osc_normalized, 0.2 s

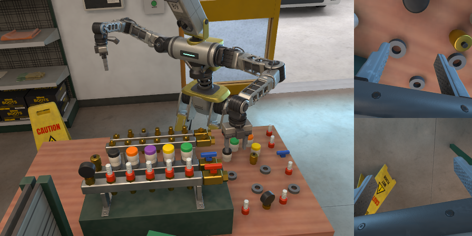R 321 -440 1098, 0 0 -100, 65 76 0, 110. L 464 460 965, 0 0 -100, -73 68 0, 65. Base. Camera 1384 872 1759, -67 -51 -54, -58 81 -5

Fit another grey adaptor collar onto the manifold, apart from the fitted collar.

[0.000, 0.000, 0.000, 0.000, 0.000, 0.000, -1.00, -0.122, 0.265, -0.062, -0.005, 0.005, 0.057, -0.18, 0.000, 0.000, 0.000]
